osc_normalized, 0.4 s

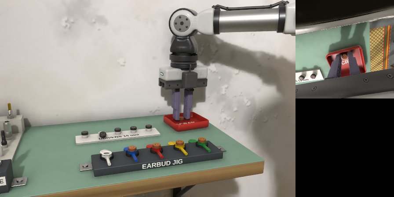R 763 -74 21, 1 0 -100, -19 -98 0, 19. Camera 224 342 240, 83 -49 -25, -51 -86 0

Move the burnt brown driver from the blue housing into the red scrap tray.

[-0.082, 0.135, 0.174, 0.000, 0.000, -0.014, 0.61]
